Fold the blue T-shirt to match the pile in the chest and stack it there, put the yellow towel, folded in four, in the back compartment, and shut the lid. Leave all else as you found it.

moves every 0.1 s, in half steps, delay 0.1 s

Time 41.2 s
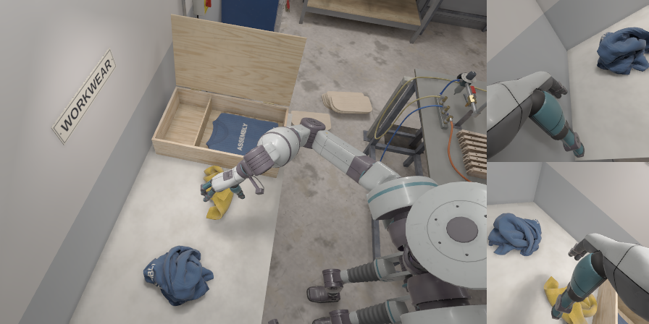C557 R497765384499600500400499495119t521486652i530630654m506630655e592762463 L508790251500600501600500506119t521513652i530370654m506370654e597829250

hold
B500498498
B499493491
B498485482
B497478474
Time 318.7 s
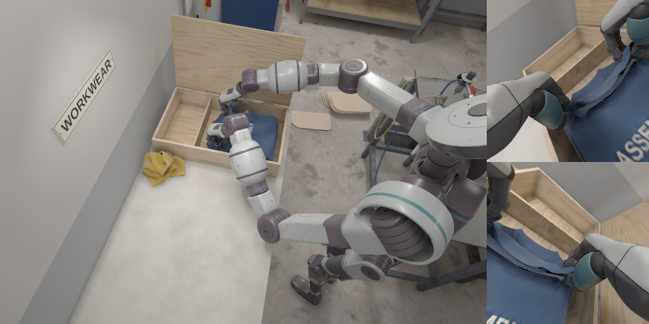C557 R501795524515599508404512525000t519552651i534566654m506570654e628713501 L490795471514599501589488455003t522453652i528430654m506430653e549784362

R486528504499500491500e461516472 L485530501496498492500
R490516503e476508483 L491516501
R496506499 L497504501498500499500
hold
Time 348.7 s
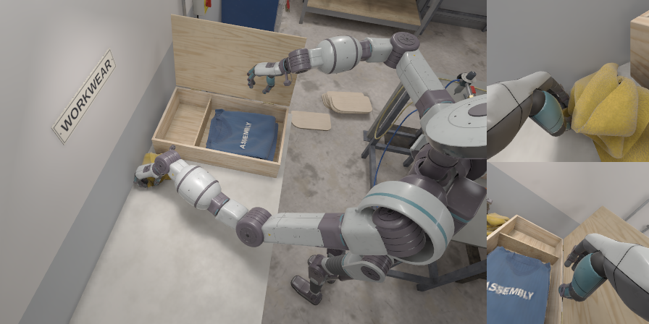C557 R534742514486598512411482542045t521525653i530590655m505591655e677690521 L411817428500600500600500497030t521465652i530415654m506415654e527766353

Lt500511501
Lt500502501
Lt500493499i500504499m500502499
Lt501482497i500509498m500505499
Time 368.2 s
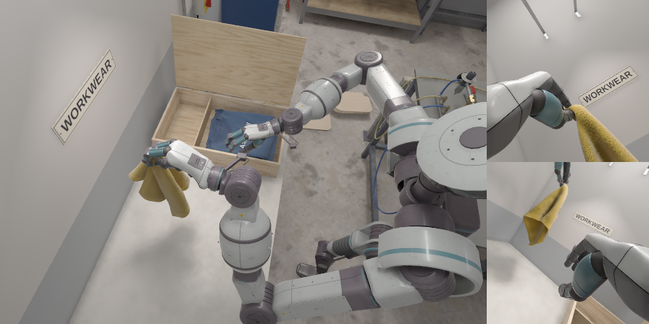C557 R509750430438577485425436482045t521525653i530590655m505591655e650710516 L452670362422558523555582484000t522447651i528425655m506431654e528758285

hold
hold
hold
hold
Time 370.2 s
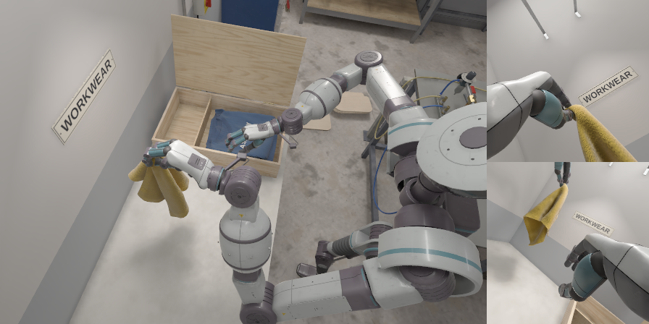C557 R509750430438577485425436482045t521525653i530590655m505591655e650710516 L452670362422558523555582484000t522447651i528425655m506431654e528758285

hold
hold
hold
hold
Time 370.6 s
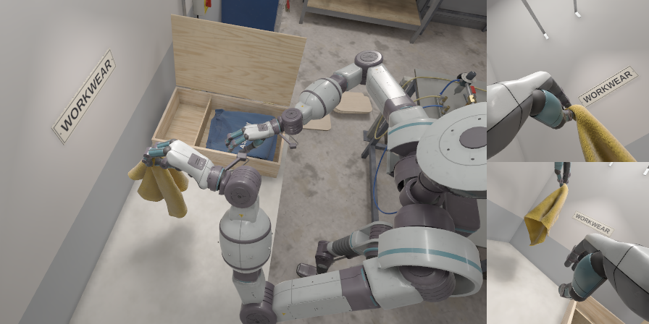C557 R509750430438577485425436482045t521525653i530590655m505591655e650710516 L452670362422558523555582484000t522447651i528425655m506431654e528758285

hold
hold
hold
hold
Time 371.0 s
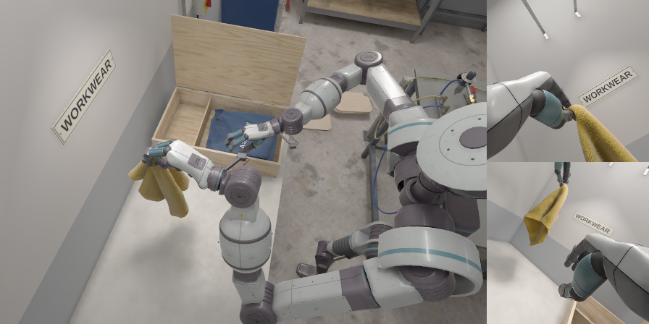C557 R509750430438577485425436482045t521525653i530590655m505591655e650710516 L452670362422558523555582484000t522447651i528425655m506431654e528758285

hold
hold
hold
hold
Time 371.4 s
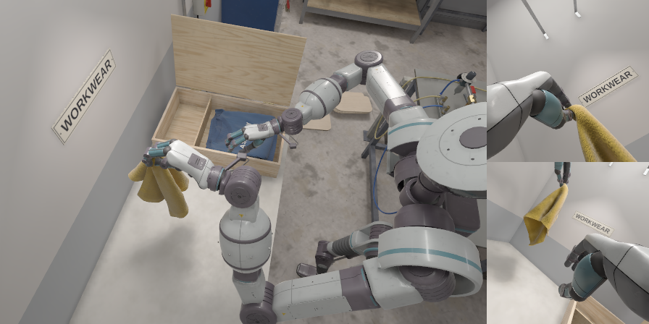C557 R509750430438577485425436482045t521525653i530590655m505591655e650710516 L452670362422558523555582484000t522447651i528425655m506431654e528758285

hold
hold
hold
hold
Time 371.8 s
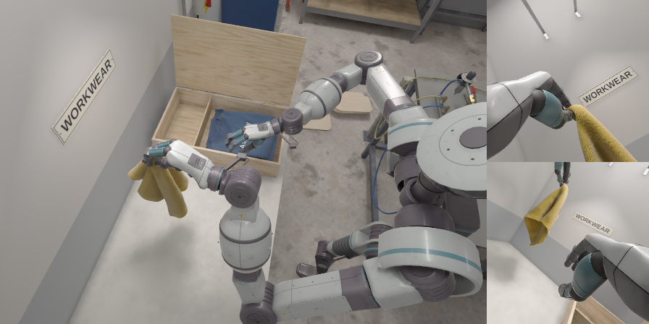C557 R509750430438577485425436482045t521525653i530590655m505591655e650710516 L452670362422558523555582484000t522447651i528425655m506431654e528758285

hold
hold
hold
hold
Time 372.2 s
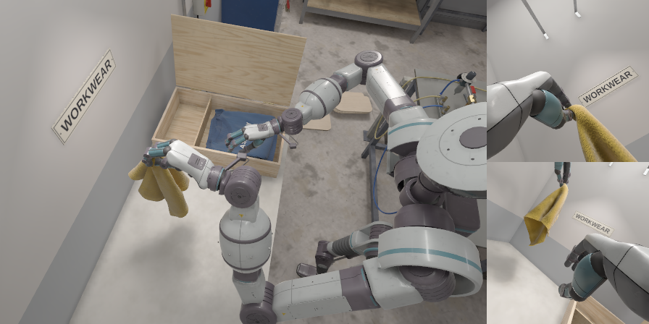C557 R509750430438577485425436482045t521525653i530590655m505591655e650710516 L452670362422558523555582484000t522447651i528425655m506431654e528758285

hold
hold
hold
hold
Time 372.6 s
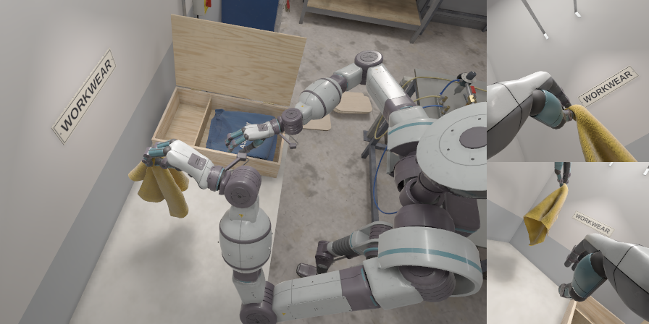C557 R509750430438577485425436482045t521525653i530590655m505591655e650710516 L452670362422558523555582484000t522447651i528425655m506431654e528758285

hold
hold
hold
hold
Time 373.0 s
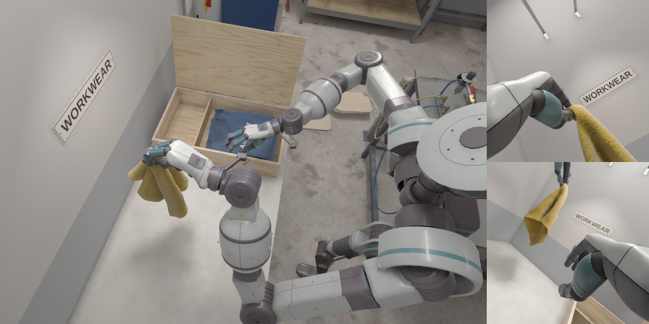C557 R509750430438577485425436482045t521525653i530590655m505591655e650710516 L452670362422558523555582484000t522447651i528425655m506431654e528758285

hold
R492500487489506502500t500499500i500501500m501501500e486512497
R483502475476512502500
R479506469472514501500t500498500i500502500m500502500
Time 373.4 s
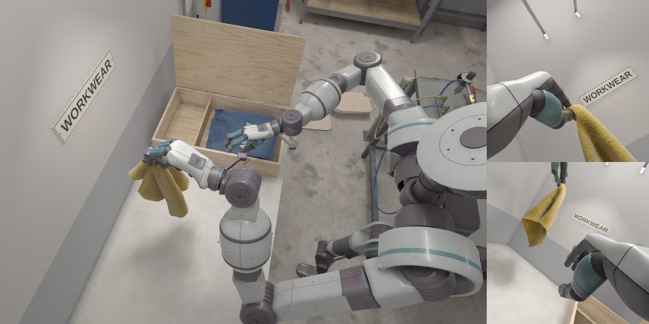C557 R507750427437575481425434491046t521525653i530591655m506592655e647713515 L452670362422558523555582484000t522447651i528425655m506431654e528758285

R477504469472516501500t500499500m500501500
R480504467470516500500t500498500i500502500m500502500
R481504468470516500500m500501500
R481504470472516501500t500497500i500502500m500502500
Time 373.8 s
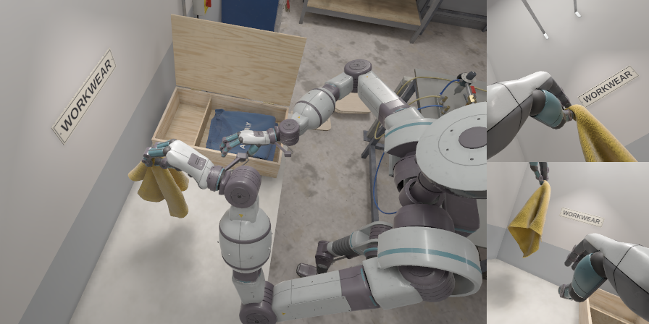C557 R502751420434570472425435513050t521523653i530593655m506594655e640723512 L452670362422558523555582484000t522447651i528425655m506431654e528758285

R481504470472514501500t500499500m500501500
R480504467472514501500t500498500i500502500m500502500e465544477
R480504467472516503500m500501500e464546475
R480504467472516503500t500498500i500502500m500502500
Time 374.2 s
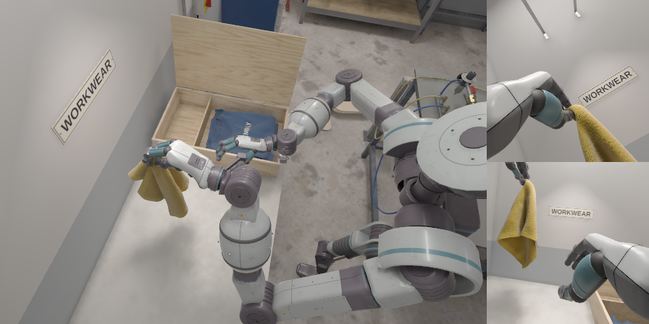C557 R498751413430563465428439535054t521521653i530595655m506595655e633732508 L452670362421557523555582484000t522447651i528425655m506431654e528758285

R481508468472516501500i500501500m500501500 L500504500
R480504467472516501500t500498500i500502500m500502500
R480504467472514501500i500501500m500501500
R480506467472514501500t500497500i500502500m500502500e464550464
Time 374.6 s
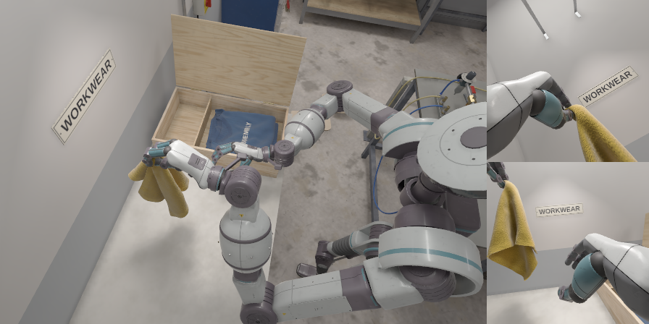C557 R493752406426554460433449554057t521520653i530597655m506597655e626744501 L452670362422558523555582484000t522447651i528425655m506431654e529758285

R481506468470516500500t501499500m500501500e463550462
R481506468470516500500t501498500i500502500m500502500
R480504467472516501500m500501500
R480504467472516501500t500497500i500502500m500502500
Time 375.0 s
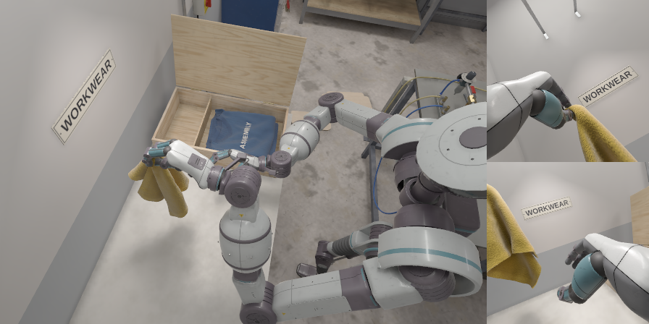C557 R489753399421545458441463571061t522518653i530599655m506599655e618755492 L452670362422558523555582484000t522447651i528425655m506431654e528758285

R480506466472516501500t500499500m500501500e467550448
R480506466472516501500t500498500i500502500m500502500
R480504467472514501500m500501500
R482506466472514501500t500497500i500502500m500502500
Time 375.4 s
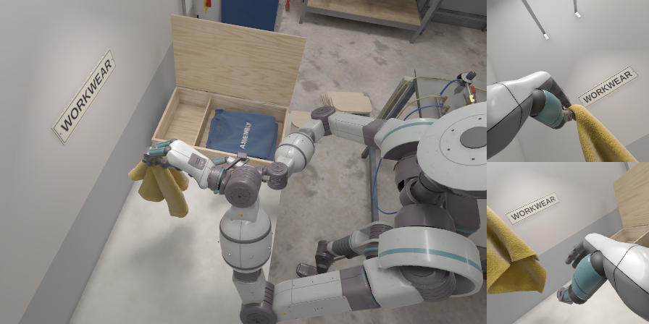C557 R484753392417536458449479583065t521516653i530600655m506601655e612766480 L452670362422558523555582484000t522447651i528425655m506431654e528758285

R482504466472516501500t500499500e470546439
R480504466472516501500t500498500i499502500m500502500e469542436
R481506468472514501500e473538438
R488504479483510500500
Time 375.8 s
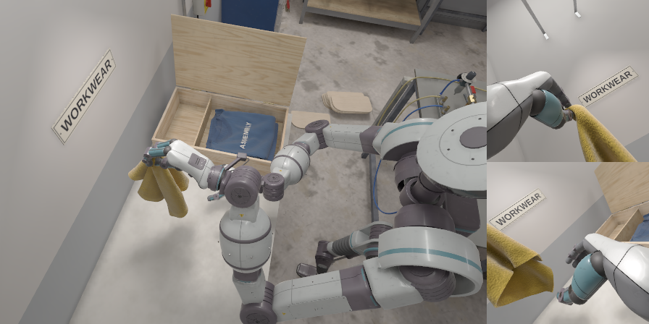C557 R480754385412527461458497591068t521514653i530602655m506602655e606775467 L452670362422558523555582484000t522447651i528425655m506431654e528758285

Rt500499500m500501500
hold
hold
hold
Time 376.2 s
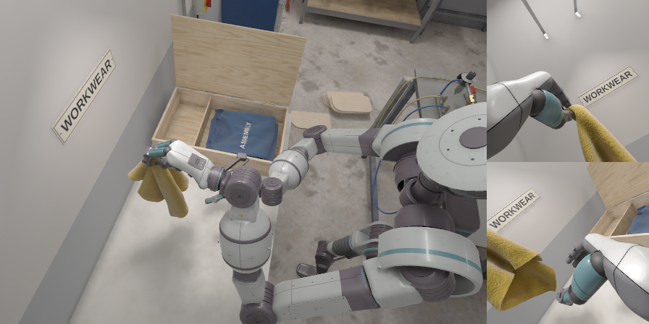C557 R479754384411526462460499592070t521513653i529603655m506603655e605776465 L452670362422558523555582484000t522447651i528425655m506431654e528758285

hold
R498500499
R496502499
hold
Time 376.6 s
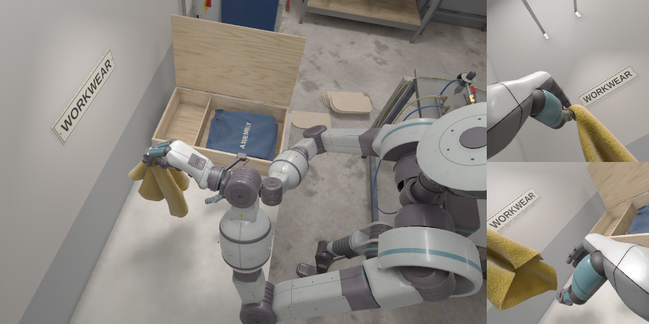C557 R479754384411526462460499592070t521513653i529603655m506603655e605776465 L452670362422558523555582484000t522447651i528425655m506431654e528758285

R500500500
hold
hold
hold
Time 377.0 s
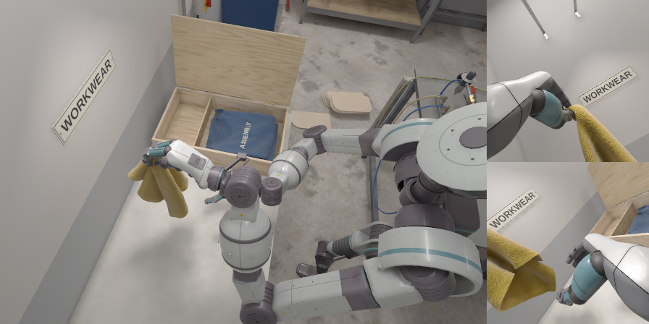C557 R479754384411526462460499592070t521513653i529603655m506603655e605776465 L452670362422558523555582484000t522447651i528425655m506431654e528758285

hold
hold
hold
hold
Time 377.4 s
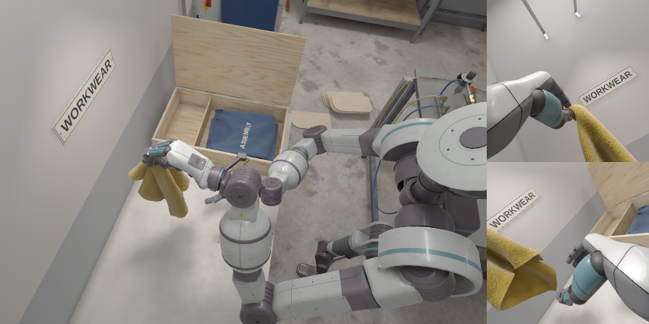C557 R479754384411526462460499592070t521513653i529603655m506603655e605776465 L452670362422558523555582484000t522447651i528425655m506431654e528758285

hold
hold
hold
hold
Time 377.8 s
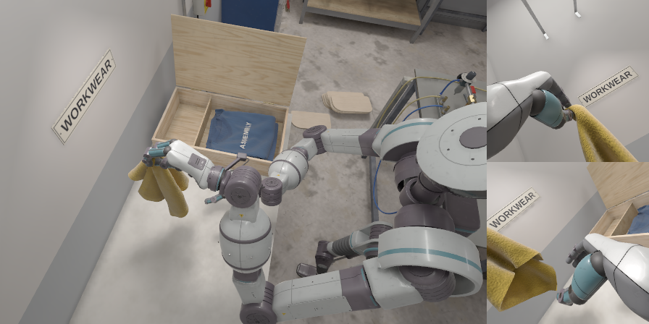C557 R479754384411526462460499592070t521513653i529603655m506603655e605776465 L452670362422558523555582484000t522447651i528425655m506431654e528758285

hold
hold
hold
hold
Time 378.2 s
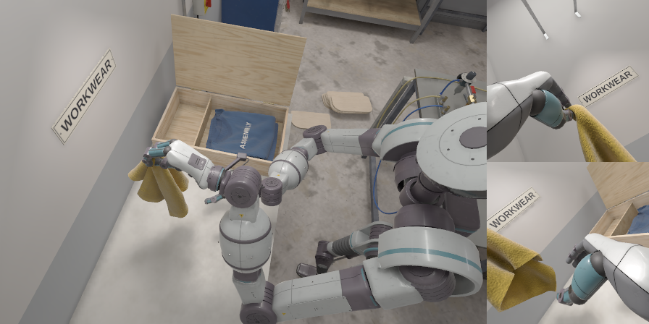C557 R479754384411526462460499592070t521513653i529603655m506603655e605776465 L452670362422558523555582484000t522447651i528425655m506431654e528758285

hold
hold
hold
hold
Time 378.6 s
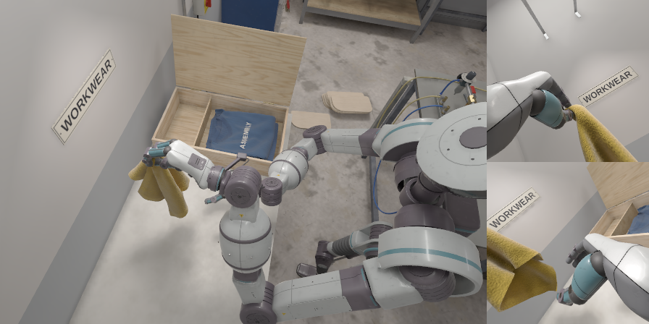C557 R479754384411526462460499592070t521513653i529603655m506603655e605776465 L452670362422558523555582484000t522447651i528425655m506431654e528758285

hold
hold
R492494504497492501500t500501500m500499500 L500490500
R485486506497484503500t500502500i500499500m500498500 L500480500
R484480509497482503500t500503500m500499500 L500474500
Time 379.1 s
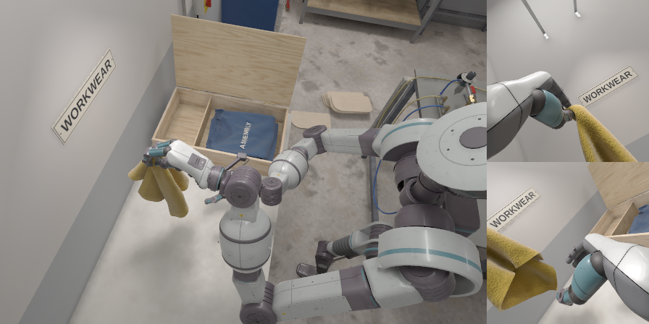C557 R478753384413525458457500590069t521513653i529603655m506603655e605775467 L452669362422557523555582484000t522447651i528425655m506431654e527756286

R484482509497482503500t500508500i500495500m500498500 L499476502
R482482509497482503500t500501500i500498500e507470536 L500476500
R482482509497480503500t500505500i500497500m500497500e507468536 L500478500
R484480509496480505500t500498500i501500500m500498500e507470534 L500476500
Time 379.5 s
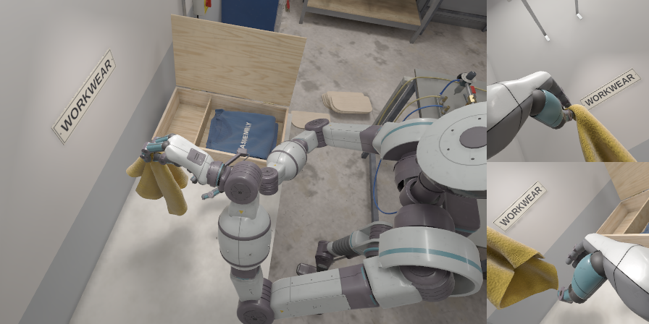C557 R474749386418522446445501584062t521518653i529599655m506601655e607769474 L452664362422558523555582484000t522447651i528425655m506431654e525753287

R485482507496482505500t500499500i500499500 L502478501
R484482509497482503500t500499500m500499500 L502476501
R482482509497482503500t500501500i500498500m500498500 L500474500
R482482509499482504500t500504500i500497500 L498476499
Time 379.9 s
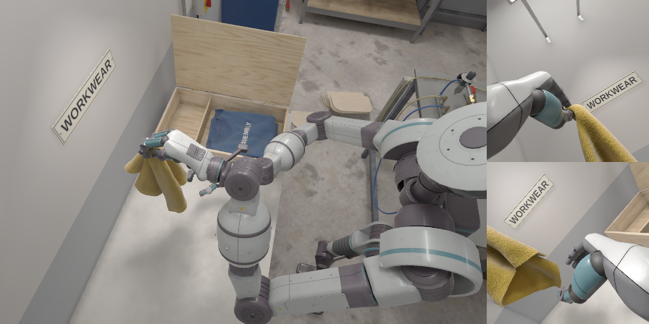C557 R471745387426518435434501575061t521518653i529599655m506599655e607763480 L452659362422558523555582484000t522447651i528425655m506431654e523749289

R483484507497482503500t500501500 L500478500
R482482509497482503500t500503500i500497500m500498500 L501476498
R485482507497482503500t500499500i500500499m500499500e498466525 L501476498
R492488506t500499500e499476516 L500486500
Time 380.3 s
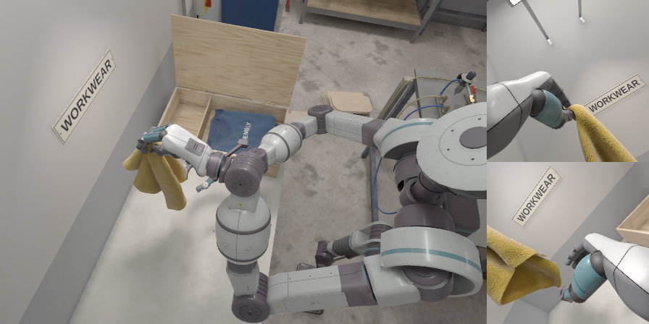C557 R468742388434515427426501567056t521520653i530596655m506597655e607759483 L452654362422558523555582484000t522447651i528425655m506431654e521746290

R499496504499496502500t500499500i500501500e500490506
hold
R500500500
hold
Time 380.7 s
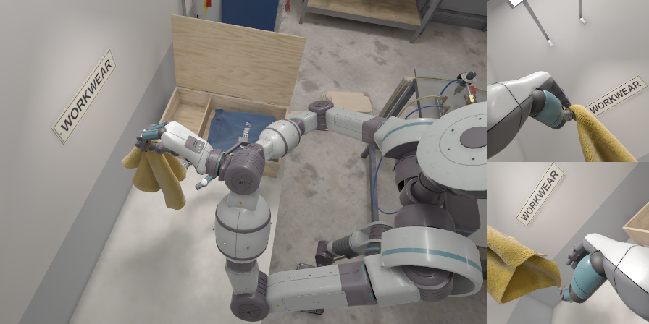C557 R467740388437514423423500563057t521519653i530596655m506596655e607756485 L452653362422558523555582484000t522447651i528425655m506431654e520744290

hold
hold
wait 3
R487502494
R476504490
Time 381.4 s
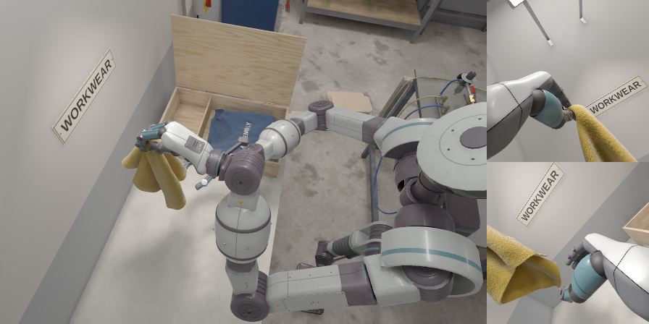C557 R467740388437514423423500563057t521519653i530596655m506596655e606756485 L452653362422558523555582484000t522447651i528425655m506431654e520744290

R471504486
R471504486
R473504486
R477502486i500499500m500499500
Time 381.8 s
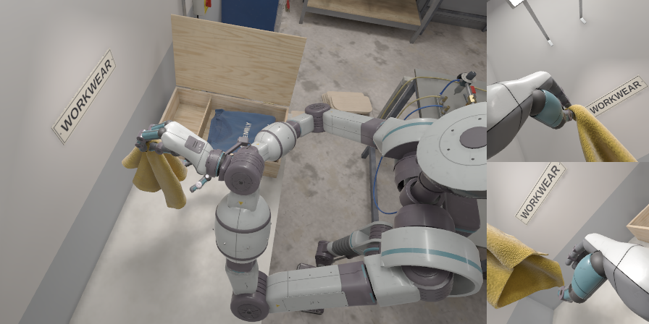C557 R461741385437514423422500563057t521519653i530596655m506596655e601757481 L452653362422558523555582484000t522447651i528425655m506431654e520744290

R481500483t500501500
R483500481t500502500i500499500m500498500e478498484
R484500478t500504500i500497500
R487498476t500501500i500499500
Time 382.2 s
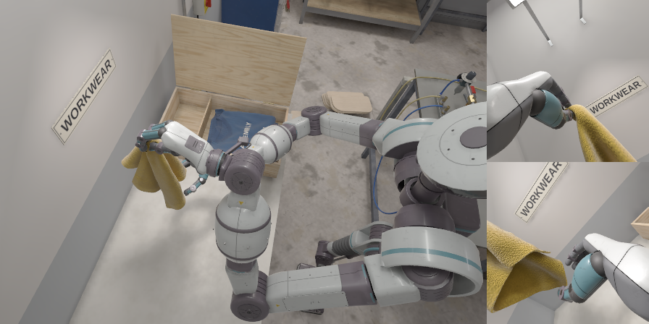C557 R457741382437514423423500563054t521520653i530595655m506595655e597757477 L452653362422558523555582484000t522447651i528425655m506431654e520744290

R489498477t500502500i500498500m500499500
R489496477m500499500
R488496479
R491496482t500501500i500498500m500498500
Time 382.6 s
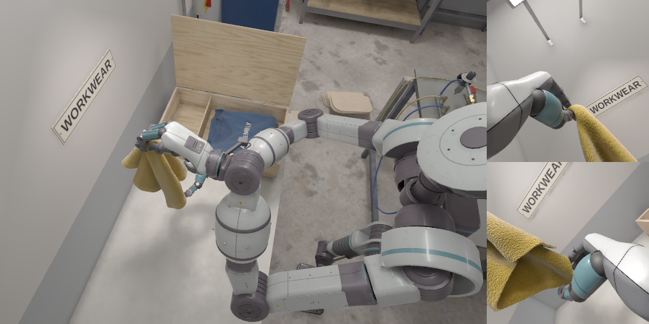C557 R454741377437514423423500563051t522522653i530593655m506594655e593759473 L452653362422558523555582484000t522447651i528425655m506431654e521744290

R494498487t500502500m500499500
R496498492t500509499i500494499m500497499e491496497
Rt500501500i500499500m500499500
Rt500499500m500499500
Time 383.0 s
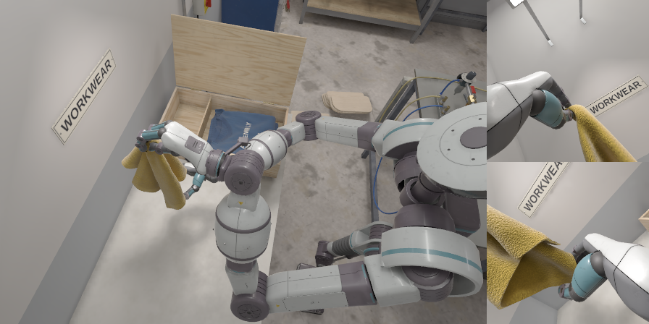C557 R453740374437514423423500563045t522525653i530590655m506592654e591759472 L452653362422558523555582484000t522447651i528425655m506431654e520744290

Rt500497500
Rt500501500i500499500m500497500
Rt500505499i500496499m500498499
Rt500501500i500499500m500499500
